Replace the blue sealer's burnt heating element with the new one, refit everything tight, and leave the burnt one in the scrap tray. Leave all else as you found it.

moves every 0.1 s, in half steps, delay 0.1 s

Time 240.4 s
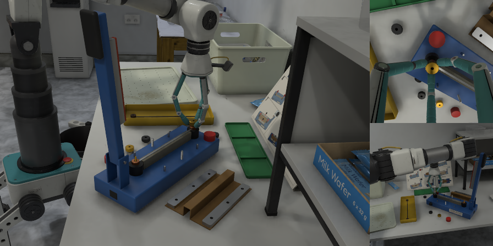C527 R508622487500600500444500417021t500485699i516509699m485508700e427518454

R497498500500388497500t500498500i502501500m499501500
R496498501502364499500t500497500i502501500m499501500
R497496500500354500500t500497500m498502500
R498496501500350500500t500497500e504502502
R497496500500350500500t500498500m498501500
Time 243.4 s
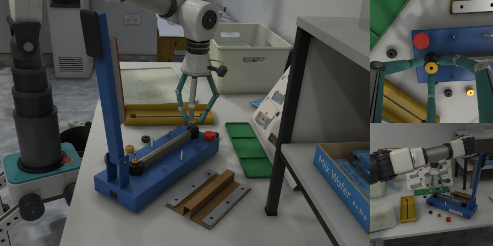C527 R508621486500600500407500464031t500478699i519511700m481511700e427516454

hold
hold
R498498501t500503500i497499500m503498500
Rt500505500i495498500m505497500
Rt500505500i495498500m505497500
Rt500505500i496497500m505497500
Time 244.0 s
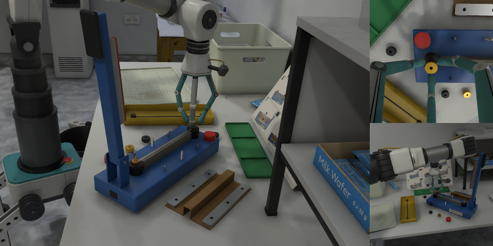C527 R508621486500600500408500461025t500481699i517510700m484509700e427516455

Rt500501500i496497500m501500500
Rt500503499i496497498m505497498
Rt500508497i490494496m511493495
Rt500510497i488493495m514492495
R497496503502508499500t500510497e499510498
R497496500502546499500
R497496500500590500500i488493495
R497498500500626500500t500509497i487494495m512492495
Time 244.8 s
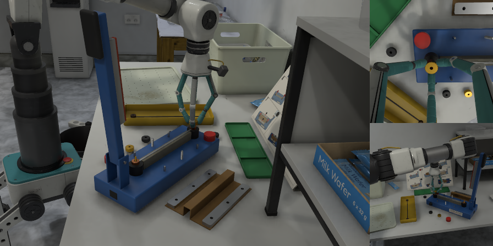C527 R508622486500600500406500466019t500484699i514508699m487508700e427517454

R498498501498642501500
R498496501500648500500
R496496501500650500500i486494495m513490495e504504502
R496496501500652500500i487494495m512491495
R496496501500652500500t500510497i485493495m513490495
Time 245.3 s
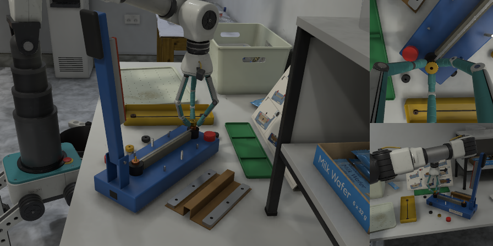C527 R508622486500600500415500553018t500485699i514508699m487508700e427517454

R498496501500652500500t500512496i484492494m515489494
R498496501500652500500t500513495i482491493m517489492e503508500
R498496501500652500500
R498496501500652500500t500513496m517489493
R498496501500652500500
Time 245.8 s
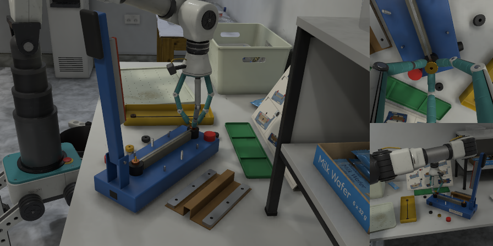C527 R508622486500600500501500600018t500485699i513508699m487508699e427517454

R498496501500652500500
R498496501500652500500
R497496500500650500500e503508500
R496496501500650500500
R496496501500650500500
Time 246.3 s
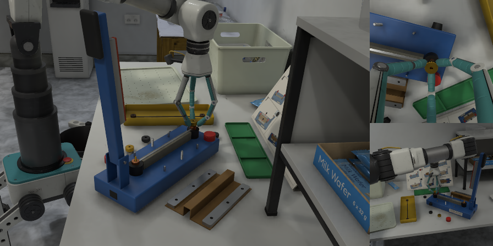C527 R508622486500600500586500551018t500484699i514508699m487508699e427517454

R496496501500652500500t500512496i483493494m515489494
R498496501500652500500t500513496i482492493m516488493
R498496501500652500500
R497496500500652500500e500502500
R497496500500652500500m517489493
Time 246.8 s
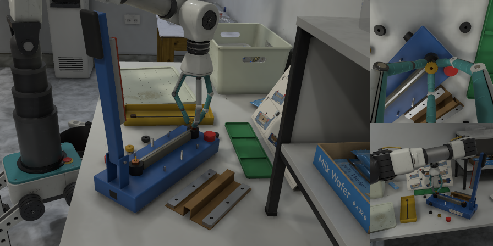C527 R508622486500600500589500454018t500485699i513508699m486507699e427517454

R497496500500652500500
R498496501500652500500
R497496503500652500500e499508498
R497496503500652500500
R496496501500644500500
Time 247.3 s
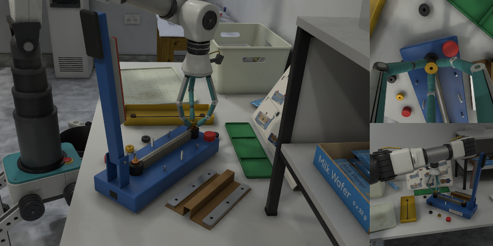C527 R508622486499600500506500400018t500485699i513508699m487508699e427517454

R497496500500606500500
hold
R497496500499526498500t500508498i488494496m512492496
hold
R497496503t500509497
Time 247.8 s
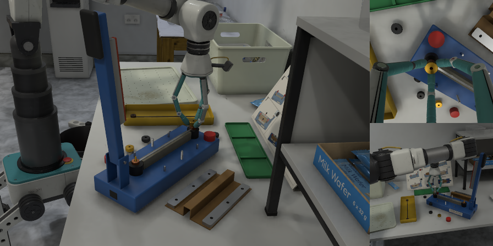C527 R508622486500600501443500418018t500484699i513508699m486508699e427518454

R497496503500500500500
hold
hold
R498496501500496500500t500504499i494497498m506496498
R498496501500486500500t500499500i499500500m499500500
R497496500500448500500i501500500
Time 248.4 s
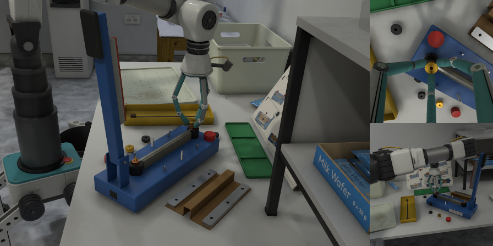C527 R508622486500600500443500418019t500484699i514508699m486508700e427518454

R496498501500406500500t500499500i501501500m499501500
R496498501500372500500t500498500i502501500m499501500
R497498503499356498500t500498500i502501500m498502500e504500502
R498496501502352499500t500497500i503501500m497502500
R498496501502350499500
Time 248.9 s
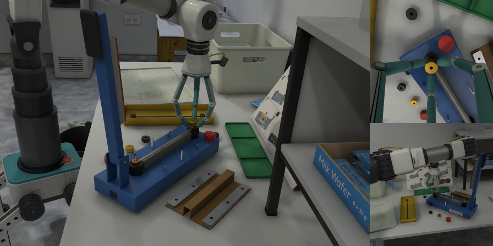C527 R508622486500600500498500400025t500481699i516510700m483509700e427517454

R497496500500350500500e503506500
R497496500499350498500i501500500
R497496503499350498500
R497498503500350500500
R498498501500350500500
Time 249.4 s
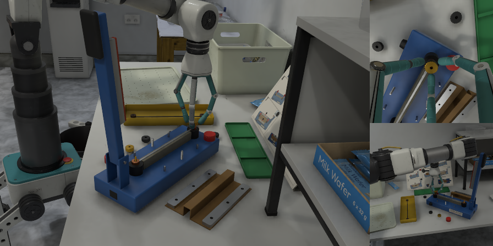C527 R508622486500600500584500445030t500479699i519511700m481511700e427518454

R498498501500350500500
R497498500500350500500e504502502
R496496501500350500500
R497496500500350500500
R498496501500348500500
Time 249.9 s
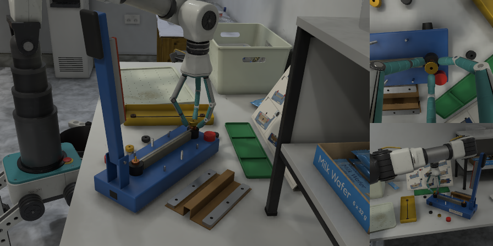C527 R508622486500600500591500542030t500479699i519511700m481511700e427517454

R497496500499348498500e503506500
R497498503499348498500
R497496503499350498500
R497498503500350500500
R498498501500350500500
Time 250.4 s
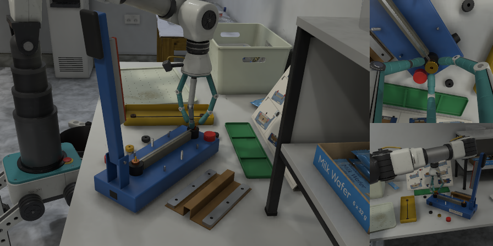C527 R508622486500600500512500599030t500479699i519511700m481511700e427517454

R498498501500350500500
R497496500500350500500e500502500
R496496501500350500500
R496496501500350500500
R498496501500350500500
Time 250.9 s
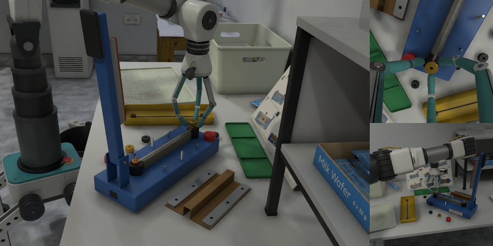C527 R508622486500600500422500563030t500479699i519511700m481511700e427517454

R498498501500350497500
R498496501500356497500e500504500
R497498500502394499500
R496496501500438500500
hold
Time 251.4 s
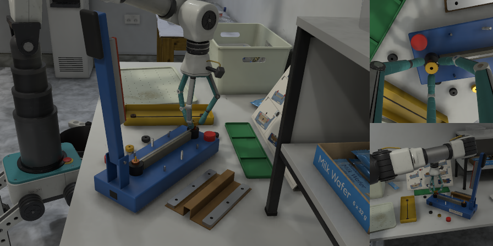C527 R508622486500600500404500471030t500479699i519511700m481511700e427517454

hold
hold
hold
Rt500504500i495497499m505497499
hold
Rt500504500i495498500m505497500
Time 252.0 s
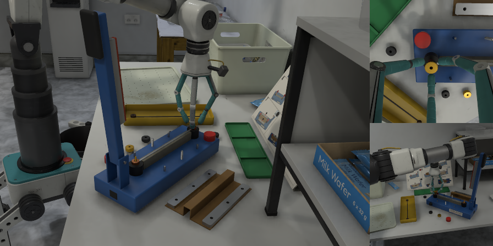C527 R508622486500600500408500461028t500480699i518510700m482510700e427517454

Rt500504500i500501500m504498500
Rt500502499i498499499m502499499
Rt500506497i491494496m509495496
Rt500509497i487492495m512493495
Ri488493496
R498496501500524500500
R498496501500568500500
R498496501500610500500i488493496m512493495
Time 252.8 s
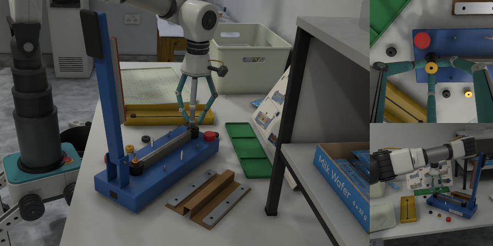C527 R508622486500600500406500466019t500484699i514508699m487508699e427517454

R498496501500636500500t500509497m512492495
R497498500500646500500i487493495e503504500
R497498500500650500500i486493495m512491495
R497496500500652500500t500510497i485492495m513490495
R497496500500652500500i484492494m515490494
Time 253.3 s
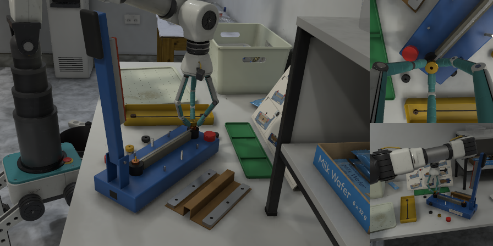C527 R508622486500600501415500553018t500484699i514508699m487508699e427517454

R497496500500652500500t500512496i483491493m516490493e504504502
R497496500500652500500
R497496500500652500500
R498496501500652500500i483491494
R498496501501650502500e503506500
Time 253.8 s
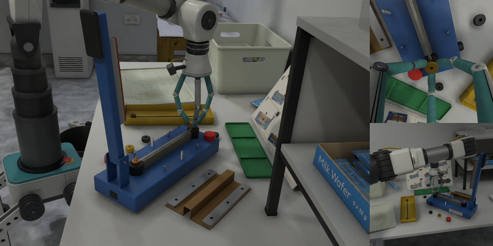C527 R508622486500600500501500600018t500485698i514508699m487508699e427517454

R498496501501650502500
R498496501501652502500
R497498503500652500500
R497496503500652500500
R497496503500652500500e503508500
